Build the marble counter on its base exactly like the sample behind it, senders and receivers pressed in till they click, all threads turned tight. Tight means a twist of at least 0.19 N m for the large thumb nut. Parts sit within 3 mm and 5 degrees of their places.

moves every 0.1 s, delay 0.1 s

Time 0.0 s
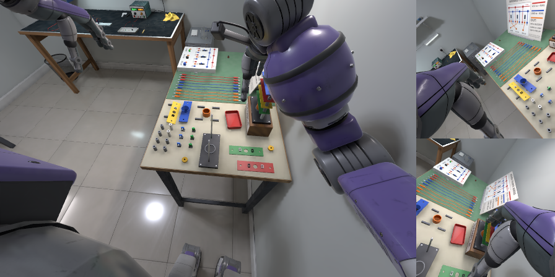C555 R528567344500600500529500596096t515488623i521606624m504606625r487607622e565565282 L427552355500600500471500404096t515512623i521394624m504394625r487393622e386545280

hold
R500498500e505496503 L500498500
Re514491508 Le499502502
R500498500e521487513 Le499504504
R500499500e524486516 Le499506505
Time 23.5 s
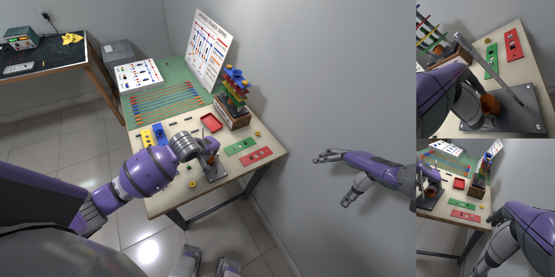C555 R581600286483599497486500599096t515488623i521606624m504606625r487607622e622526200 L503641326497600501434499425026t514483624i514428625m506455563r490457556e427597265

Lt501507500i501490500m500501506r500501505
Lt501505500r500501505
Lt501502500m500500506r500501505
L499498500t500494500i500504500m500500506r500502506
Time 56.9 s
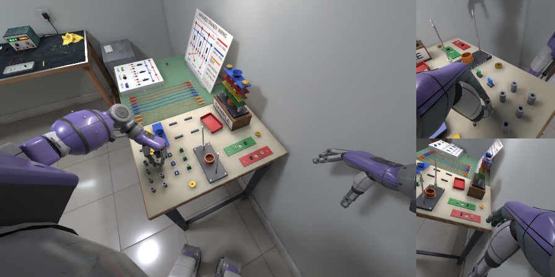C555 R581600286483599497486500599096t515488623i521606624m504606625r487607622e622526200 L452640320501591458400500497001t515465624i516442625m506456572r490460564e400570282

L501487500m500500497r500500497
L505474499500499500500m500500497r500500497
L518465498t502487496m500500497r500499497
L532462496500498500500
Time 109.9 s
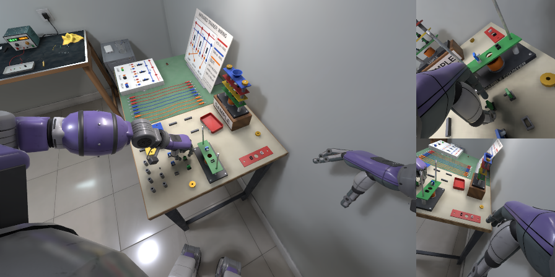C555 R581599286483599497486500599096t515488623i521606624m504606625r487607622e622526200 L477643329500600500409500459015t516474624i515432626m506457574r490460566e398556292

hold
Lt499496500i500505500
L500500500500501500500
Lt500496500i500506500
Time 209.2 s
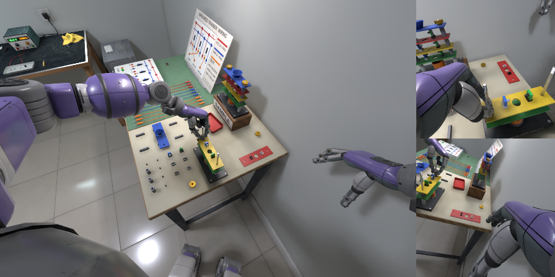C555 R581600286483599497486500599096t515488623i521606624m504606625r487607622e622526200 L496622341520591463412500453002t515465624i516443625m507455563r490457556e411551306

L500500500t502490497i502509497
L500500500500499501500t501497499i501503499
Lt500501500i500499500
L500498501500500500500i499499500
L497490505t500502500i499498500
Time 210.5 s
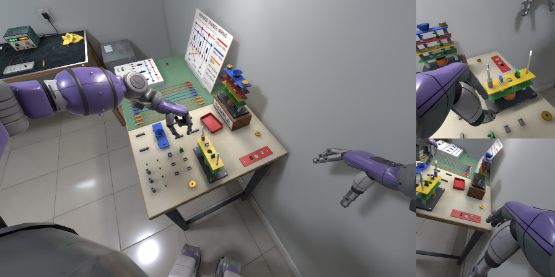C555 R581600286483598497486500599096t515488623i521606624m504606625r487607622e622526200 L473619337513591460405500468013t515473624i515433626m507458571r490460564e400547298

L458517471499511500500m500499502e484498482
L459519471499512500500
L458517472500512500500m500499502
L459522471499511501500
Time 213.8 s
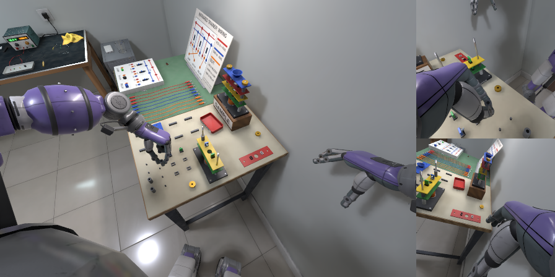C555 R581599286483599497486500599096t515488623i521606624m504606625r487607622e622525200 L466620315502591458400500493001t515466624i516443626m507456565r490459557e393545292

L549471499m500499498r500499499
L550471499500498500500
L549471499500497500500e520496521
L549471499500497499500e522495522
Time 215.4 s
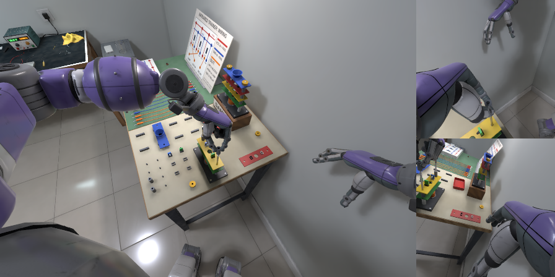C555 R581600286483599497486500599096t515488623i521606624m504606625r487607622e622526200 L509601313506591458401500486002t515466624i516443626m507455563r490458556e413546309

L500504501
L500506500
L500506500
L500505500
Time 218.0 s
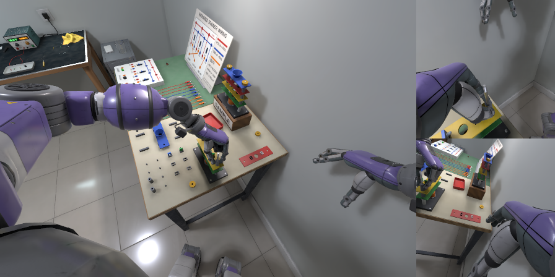C555 R581600286483599497486500599096t515488623i521606624m504606625r487607622e622526200 L509621313506591459401500486005t515468624i516441626m507455563r490458556e416555307

Lt500506500i499492500r500501505
L500501500t500503500m500501507r500501505
Lt500501500m500501504r500501506
Lm500501507r500501505
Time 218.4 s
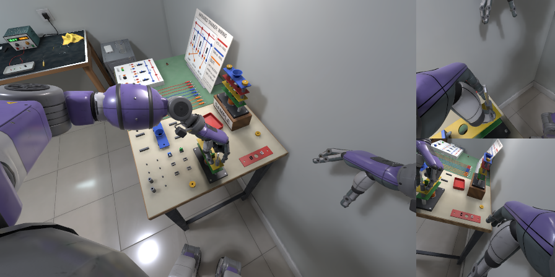C555 R581600286483599497486500599096t515488623i521606624m504606625r487607622e622526200 L509622313506591459401500486014t515474624i515433626m507456567r490459561e416555307

Ri499500500m500493500r500499500 Lm500500505
Ri497500500m500467494r500480501 Lm499500505r500500502
Ri495500500m501445473r501448487
Ri495500500m502450457r502438457 Lr500500501
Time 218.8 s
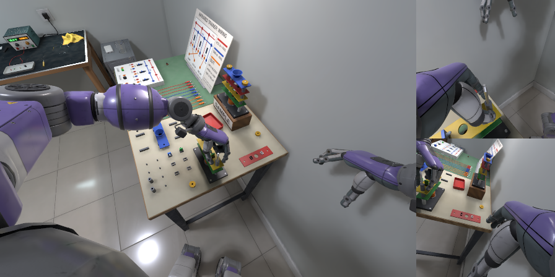C555 R581600286483599497486500599091t515488623i519606624m504583622r488593623e622526200 L509622313506591459401500486014t515474624i515432626m506457573r490460565e416555307

Rm502473461r502459447
hold
Rm500497492r501498487
Rm500500495r500500495
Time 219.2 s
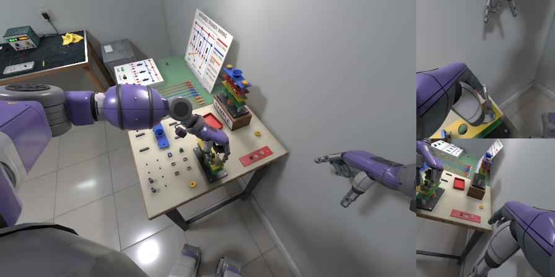C555 R581600286483599497486500599072t515488623i515605624m506544580r490540571e622526200 L509622313506591459401500486014t515474624i515432626m506457574r490460566e416555307

hold
hold
hold
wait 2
R497504505500499499500t500503501i500491502 L499490506
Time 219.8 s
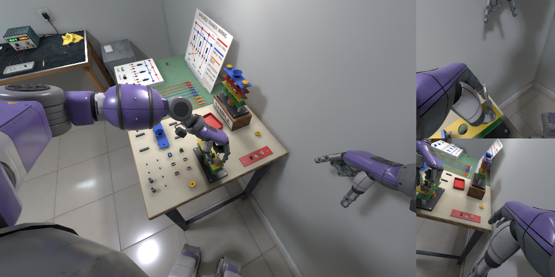C555 R581600286483599497486500599072t515488623i515605624m506544575r490540566e622526200 L509622313506591459401500486014t515474624i515432626m506457574r490460566e416555307

R493509511500498498500t500509502i500486502 L497479513
R489514517501497498500t500511501i500484497 L491470522501498499500
R486518520501496497500t500512500i500488492 L484467526502495500500
R485521523501496496500t500509497i500489485 L472467521503491501500
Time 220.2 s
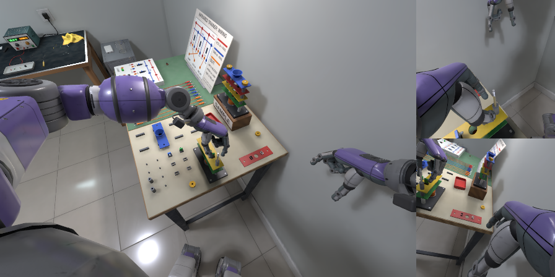C555 R578604291485599497482500598053t515498625i515588623m506544575r490540566e620544203 L506613320507591460401501484014t515474624i515432626m506457574r490460566e413550307

R483522525501496496500t500509492i500495491 L462469513504487501500
R482522526501496496500t500512484i500497492 L453477509505485501500e457474472
R482522525501495496500t501511491i500499500 L450485508505484502500
R483522525502495496500t500509501i502490495m500500497r500501498 L449494508505484503500
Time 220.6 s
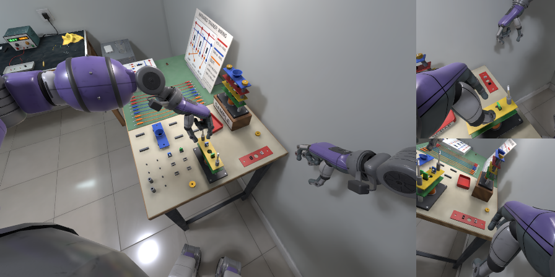C555 R571613302491600497476501597034t516513613i515580610m506544575r490540566e614564214 L490602326513594468406501466014t515474624i515432626m506457574r490460566e397540297

R484522525502495496500t500499499i501499497m500499500r501500500 L449499508505485503500
R484522525502496496500t499500498i500500501 L448502508504485503500
R483522525502496496500t500498493i499504500m500500501r500500501 L448502508504484503500
R483522525502496496500 L448501508504485503500
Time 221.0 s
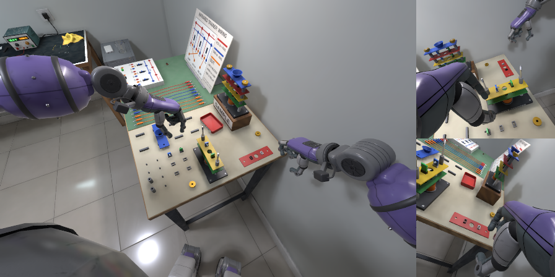C555 R565622312496600499470500595030t516516612i516577610m506543574r490540566e606575224 L469601330515596478416500445014t515474624i515432626m506457574r490460566e385534282

R484522525501495496500t500500496i500501498 L450499508504486503500
R484523525502495496500 L456498507504487504500
R483523524502496496500 L466497506503489503500
R484524523502496496500 L475496504502492502500
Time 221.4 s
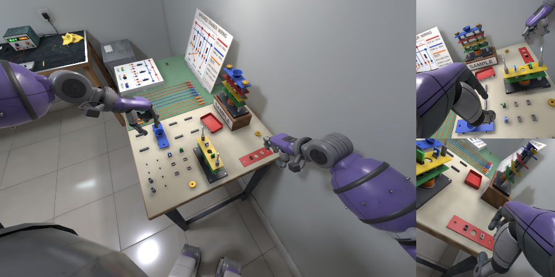C555 R558632323502600500463500593030t516516607i516578608m506544574r490540566e598582234 L450601334514598486429501430014t515474624i515432626m506457574r490460566e379528271

R486525522502496497500 L482497503501495502500
R489525517502497498500 L491498502
R492524513501498498500 L497499501500499500500
R496521507
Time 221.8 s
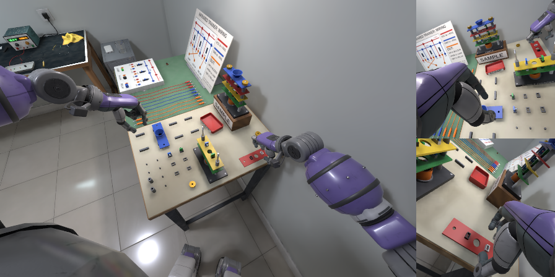C555 R553642331505600502459500591030t516516607i516578608m506544574r490540566e590585241 L444599335513598489433501426014t515474624i515432626m506457574r490460566e378527268

R498518502
R500514499501500500500
R500511499
R500506500
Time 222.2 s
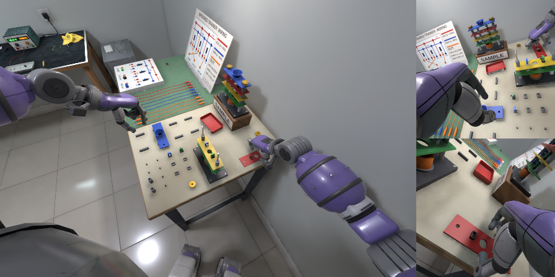C555 R552649332506600503458500591030t516516607i516578608m506544574r490540566e588587242 L444599335514598489433501425014t515474624i515432626m506457574r490460566e378526268

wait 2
R500500500
hold
R500501500
R500502500
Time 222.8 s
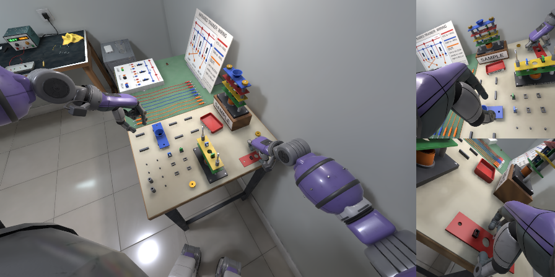C555 R552650332506600503458500591030t516516607i516578608m506544574r490540566e587587242 L444599335514598489433501425014t515474624i515432626m506457574r490460566e378526268

R499504500
R499506500
R500506499
R500500500
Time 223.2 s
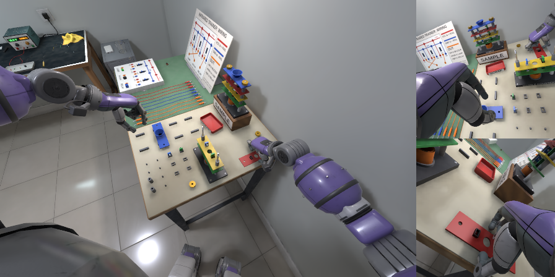C555 R552651333506600503458499591030t516516607i516578607m506544574r490540566e587587242 L444599335514598489433501425014t515474624i515432626m506457574r490460566e378527268

hold
R500500500t500499500
hold
hold
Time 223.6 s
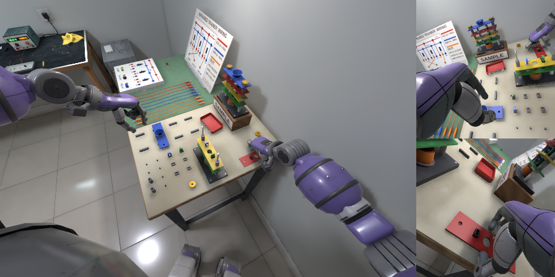C555 R552651332506600503458500591030t516516607i516578607m506544574r490540566e587587242 L444599335514598489433501425014t515474624i515432626m506457574r490460566e378526268

hold
Rt501505499i501495500
hold
Ri501495500
Rt500498500i500495500
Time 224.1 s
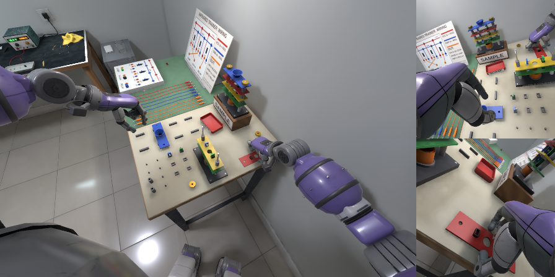C555 R552651332506600503458500591025t516519606i517574608m506544574r490540566e587587242 L444599335514598489433501425014t515474624i515432626m506457574r490460566e378526268

R500501500t500499500i500499500
Rt500503500i500497499m500500499r500500498
Rt500505499m500500497r500500497
R500502500t500505499i500497499r500500497
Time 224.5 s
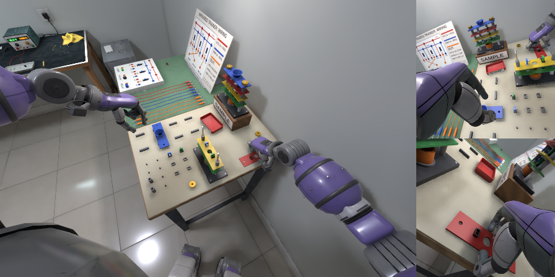C555 R552651332506600503458500591025t516519606i517573607m506544573r490540565e587587242 L444599335514598489433501425014t515474624i515432626m506457574r490460566e378527268

Rm500500497r500500497
Rm500500497r500500497
R499501500t500505499i501495499m500500497r500500497
Rm500500497r500500497
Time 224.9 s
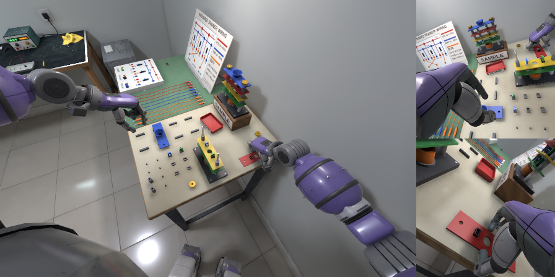C555 R552651332506600503458500591024t516519606i517573607m506544569r490541561e587587242 L444599335514598489433501425014t515474624i515432626m506457574r490460566e378527268

hold
Rm500500497r500501497
hold
R499495500m500500497
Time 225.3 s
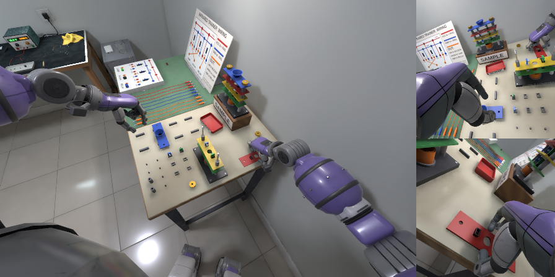C555 R552651332506600503458500591024t516519606i517573607m506544565r490541557e587587242 L444599335514598489433501425014t515474624i515432626m506457574r490460566e378527268

R498484500500498500500m500501498r500501499
R493474500500494500500
R484469498499486500500
R476469496499479501500
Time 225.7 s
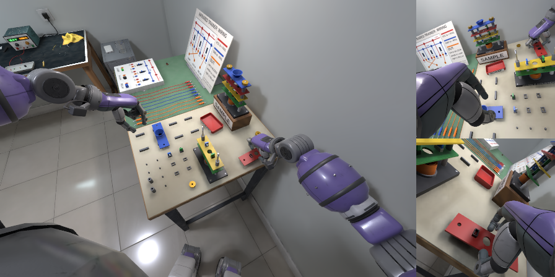C555 R549642332506600503450500586025t516520607i517573608m506545563r490542556e590585243 L444599335514598489433501425014t515474624i515432626m506457574r490460566e378526268

R473470497499476501500
R473472496499475501500
R474473496498475501500
R475471497498474502500
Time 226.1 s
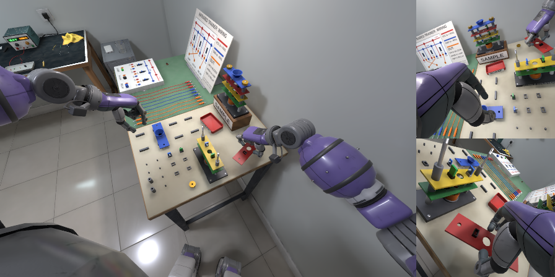C555 R538630330504600504423501564025t516520607i517573608m506545563r490542556e592579250 L444599335514598489433501425014t515474624i515432626m506457574r490460566e378526268

R475470497498475501500
R475471497499475501500
R475471497499475501500
R476471497498476501500
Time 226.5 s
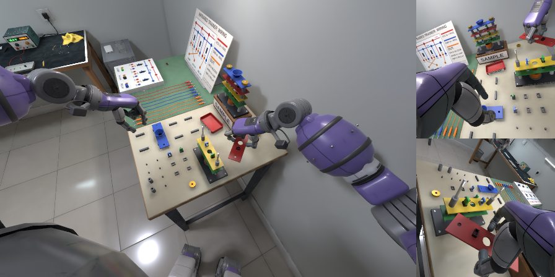C555 R529619329502600504407500537025t516520607i517573608m506545563r490542556e590575258 L444599335514598489433501425014t515474624i515432626m506457574r490460566e378526268

R476471497498475500500
R475472496498475500500
R474473496498475500500
R473477496498476500500
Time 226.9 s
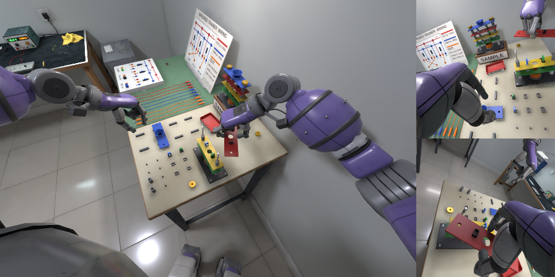C555 R517606328500600501400500498025t516520607i517573608m506545563r490542556e582568271 L444599335514598489433501425014t515474624i515432626m506457574r490460566e378526268

R472481497498476500500
R471489496498477500500
R471499496499479500500
R476509496499485500500
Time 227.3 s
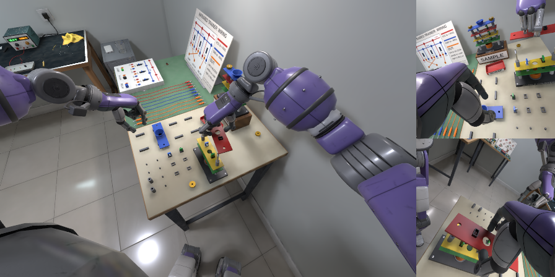C555 R505601326500600499406500465025t516520607i517573608m506545563r490542556e570563281 L444599335514598489433501425014t515474624i515432626m506457574r490460566e378526268

R487515498500492500500
R496514499
R501508500
hold
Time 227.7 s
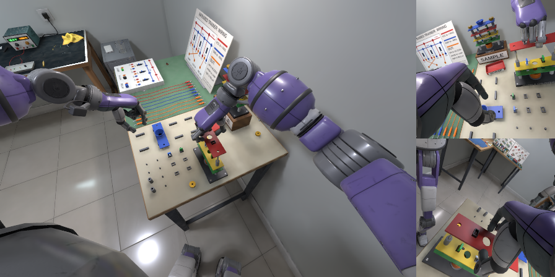C555 R502606326500600499409500458025t516520607i517573608m506545563r490542556e566564282 L444599335514598489433501425014t515474624i515432626m506457574r490460566e378527268

hold
hold
R500501500499500499500
R500503500498500499500
R500504501497501499500
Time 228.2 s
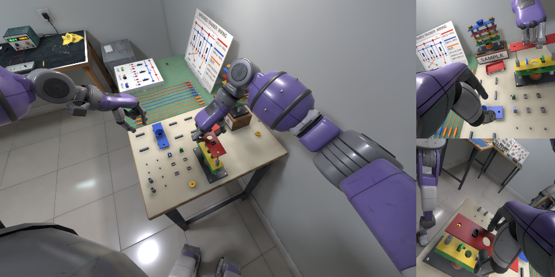C555 R502607326501600498409500459025t516520607i517573608m506545563r490542556e565564282 L444599335514598489433501425014t515474624i515432626m506457574r490460566e378526268

R501506500
R501506500499500500500
R501506500
R500506500
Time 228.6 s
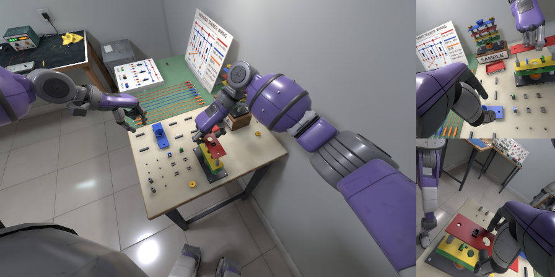C555 R503609326501600496409499459025t516520607i517573608m506545563r490542556e564565282 L444599335514598489433501425014t515474624i515432626m506457574r490460566e378526268

hold
hold
hold
R500509500
R500518500
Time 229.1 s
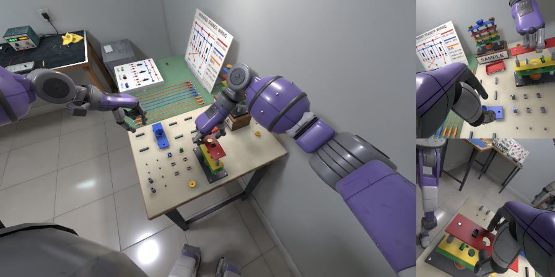C555 R502610326501600496409499459025t516520607i517573608m506545563r490542556e564565281 L444599335514598489433501425014t515474624i515432626m506457574r490460566e378526268

R500522500
R500519500
R500516500
R500512500
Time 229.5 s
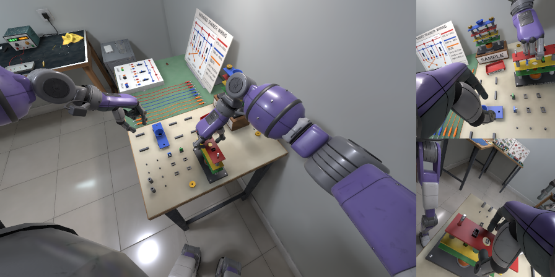C555 R503619326501600496409499459025t516520607i517573608m506545563r490542556e562568280 L444599335514598489433501425014t515474624i515432626m506457574r490460566e378526268

R500506500
hold
R500500500
hold
Rt500504499i500496499m500500499r500501499
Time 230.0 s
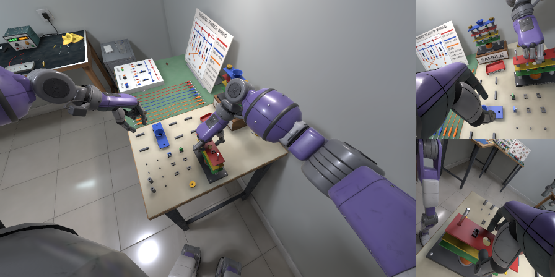C555 R503621326501600496409499459025t516520607i517573608m506545563r490542556e562569280 L444599335514598489433501425014t515474624i515432626m506457574r490460566e378526268

R500500500t500501500i500499500m500500499r500501500
R500500500499499500500t500499500i500501500m500500501r500499500
Rt498498500m500500501r500499501
R500500500500500500500t500497501i500503500
